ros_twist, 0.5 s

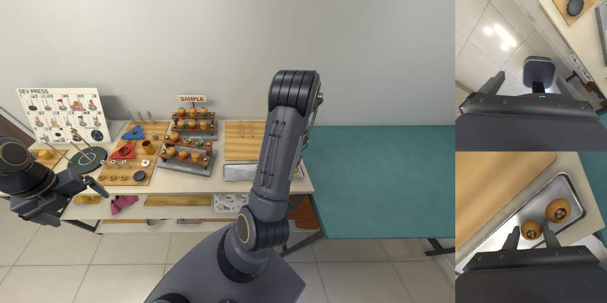R 186 -545 26, 0 0 -100, -96 -28 0, 47. L 420 148 250, 0 0 -100, 0 -100 0, 110. Base. Head -41 50. Camera 30 -52 687, 48 -42 -77, -66 -75 0

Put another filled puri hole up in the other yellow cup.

right_twist: {linear: {x: -0.001, y: 0.001, z: 0.000}, angular: {x: 0.00, y: 0.01, z: 0.00}}
right_gripper: {position: 0.042}
left_twist: {linear: {x: 0.000, y: 0.000, z: 0.000}, angular: {x: 0.00, y: 0.00, z: 0.00}}
left_gripper: {position: 0.110}
cmd_vel: {linear: {x: 0.000, y: 0.000}, angular: {z: 0.000}}
head: {pan: 0.00, tilt: 0.00}
